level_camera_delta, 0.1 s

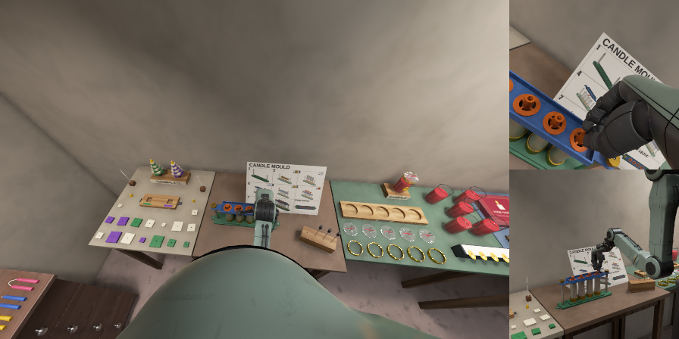R 30 804 415, 1 100 5, 9 -5 99, 1, tips 19 46 149, 31 66 151, 8 66 150, -13 50 69. Base. Camera 998, 0 78 63, 100 0 0

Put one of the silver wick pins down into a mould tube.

R500507500500500500499t501507498i499495498m500497499r500500500 B500500500
